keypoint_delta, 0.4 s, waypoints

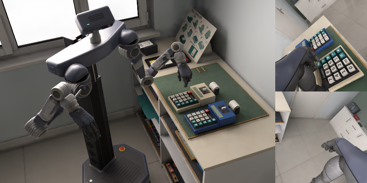R -307 1086 1089, 1 100 0, 80 -1 -59, 96, tips 15 -12 123, 21 106 124, 4 106 125, -13 107 122, -28 104 102. L 199 1265 1649, 0 100 0, -33 0 94, 36, tips 15 -12 112, 15 -82 112, 6 -43 74, -10 -40 66, -21 -39 60. Base. Camera 1406, -4 62 78, 100 7 0

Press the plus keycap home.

R500500500 L523473575501500495498500503t499499500i500500500m500499499l499499499 B500500500
